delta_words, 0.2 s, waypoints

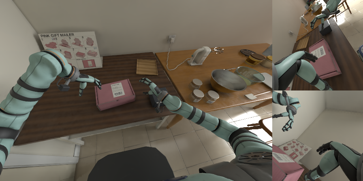R 54 430 358, -68 53 50, -30 -83 47, 70, tips 13 -2 105, 18 81 106, 4 80 106. L -224 382 285, -15 98 -13, -73 -20 -65, 81, tips 13 11 103, 18 -89 104, 4 -90 105. Base. Head -11 43. Camera 580, 2 79 61, 100 -3 0

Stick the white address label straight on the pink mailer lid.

R left 1 tipaway 0 close 1t500500500i500500500m500500500 L left 18 up 8 near 6 tipaway 1 ccw 1 tipright 1t500499500i500500500m500501500 B500500500 E500500
